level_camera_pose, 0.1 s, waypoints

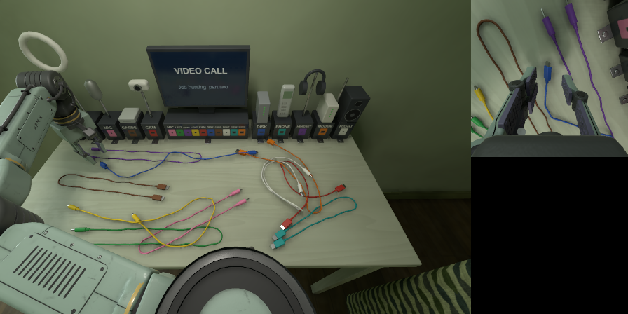R -469 502 444, -4 100 2, 49 0 87, 38. Base. Head 0 50. Camera 574, 0 76 65, 100 0 0
R383626361496600502549500587038 B500500500 E500500

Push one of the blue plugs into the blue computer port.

R383628360496600502549500587021 B499500500 E500499
